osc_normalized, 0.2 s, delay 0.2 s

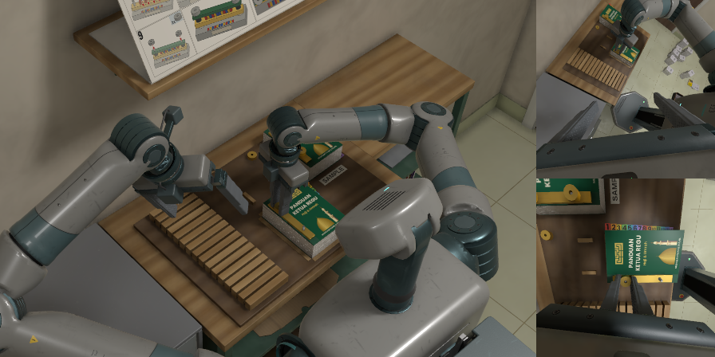R 537 -218 87, 0 0 -100, -100 10 0, 22. L 415 86 419, -4 -45 -89, -74 -59 33, 128. Base. Camera -319 632 1512, 49 -46 -74, -65 -76 5

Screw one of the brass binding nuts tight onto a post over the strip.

[0.000, 0.000, 0.000, 0.000, 0.000, 0.000, 0.42, 0.003, 0.000, -0.001, 0.000, 0.000, 0.000, -1.00, 0.000, 0.000, 0.000]
